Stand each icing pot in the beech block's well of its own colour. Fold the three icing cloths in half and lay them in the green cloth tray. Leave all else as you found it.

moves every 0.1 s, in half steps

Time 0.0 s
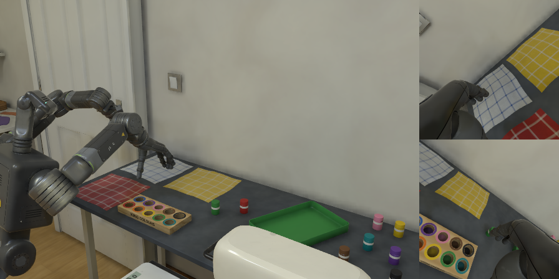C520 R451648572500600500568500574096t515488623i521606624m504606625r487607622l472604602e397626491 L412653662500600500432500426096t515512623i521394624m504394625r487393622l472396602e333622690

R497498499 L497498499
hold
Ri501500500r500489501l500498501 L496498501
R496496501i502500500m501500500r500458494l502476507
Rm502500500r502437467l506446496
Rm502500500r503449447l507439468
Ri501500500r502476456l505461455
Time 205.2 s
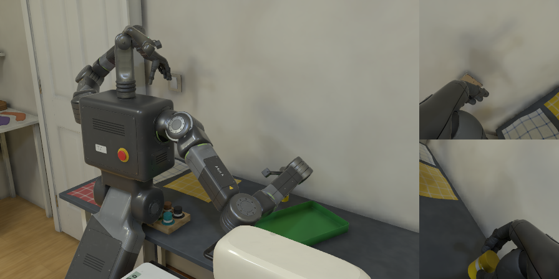C520 R567679595501595531497469595025t515525624i524564625m506568625r490543556l478542551e520650500 L445597699500600500437500422096t515512623i521394624m504394625r487393622l472396602e369596697

R441496521501472502500t500512497i499495498m499493498e509492501
R472498510500486500500t500513497m500493498
Rt500512497i499495499
hold
hold
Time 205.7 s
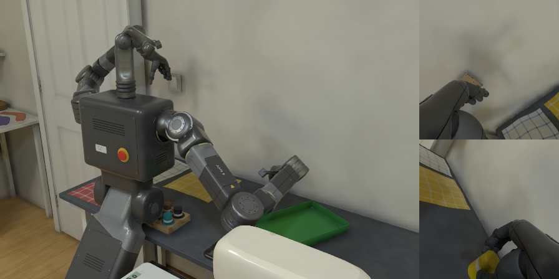C520 R561679597498595531488469594026t515525624i524564625m506568625r490543556l478542551e521649500 L445597699500600500437500422096t515512623i521394624m504394625r487393622l472396602e369596697

hold
hold
R499498504
hold
R501500502
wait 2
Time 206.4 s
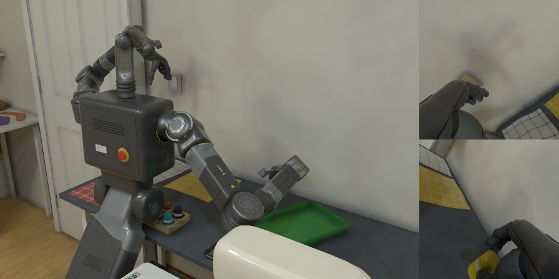C520 R561680597498595531488469594026t515525624i524564625m506568625r490543556l478542551e521649500 L445597699500600500437500422096t515512623i521394624m504394625r487393622l472396602e369596697

R469496513498484501500
R436496524498470501500
R425496528498464501500
R425496526500462500500
R425494528500462500500t500513497
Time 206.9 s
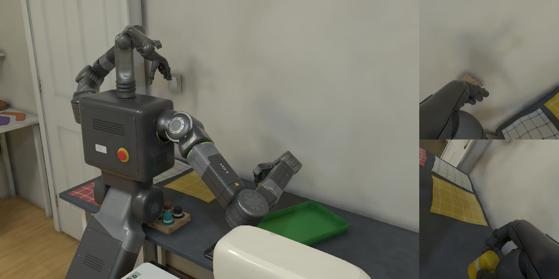C520 R547679602490595528465470589026t515525624i524564625m506568625r490543556l478542551e525648502 L445597699500600500437500422096t515512623i521394624m504394625r487393622l472396602e369596697

R425496526499462503500
R429496527499462503500e538484523
R433498526500462500500t501515496i499494498m500492497e540484528
R435496525500462500500t501517496i499493498m500491497
R436496522500464500500t501518496i499492498
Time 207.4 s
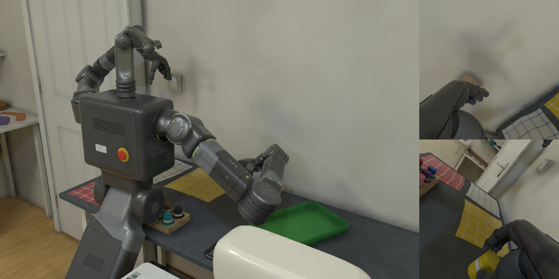C520 R529679608482596523439471574025t515525624i524564625m506568625r490543556l478542551e535644509 L445597699500600500437500422096t515512623i521394624m504394625r487393622l472396602e369596697

R434496523500462500500i499493498
R434498523500462500500
R436496524500462500500
R436496524500464500500
R435496525500464500500
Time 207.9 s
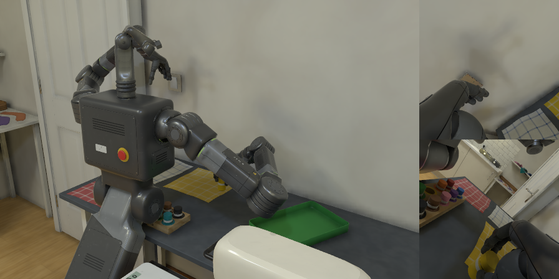C520 R510678615475596514416471545025t515525625i524563625m506568625r490543556l478542551e542649525 L445598699500600500437500422096t515512623i521394624m504394625r487393622l472396602e369596697

R434498523500464500500t501516495i499494498
R434498523500464500500t501514496i499495498m500493497
R436496522500462500500t501512497i499496499m500493498
R436496524500462500500
R436498524500464500500
